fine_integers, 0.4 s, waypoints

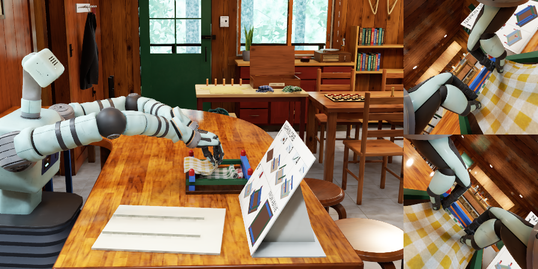R 700 47 1087, 34 12 -93, 90 26 35, 0, tips 13 28 105, 18 40 105, 4 40 106. L 692 129 1085, 34 -7 -94, -92 18 -35, 0, tips 14 -28 104, 18 -40 105, 4 -40 106. Base. Camera 695 -1695 1626, -3 97 -24, 100 3 0
69969,4730,108745,17416,23257,4415,0,1332,2809,10461,1782,3965,10467,395,3971,10572,69151,12862,108474,-18325,22297,-3997,0,1378,-2822,10427,1783,-4013,10486,413,-3975,10563,0,0,0

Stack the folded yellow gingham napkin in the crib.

73078,4692,107325,17182,23086,4546,0,1601,5714,9094,1504,2164,9478,430,2880,9924,72336,13182,106830,-18310,22128,-4093,0,1572,-5602,9186,1483,-1990,9378,444,-3002,9944,17,-16,-1
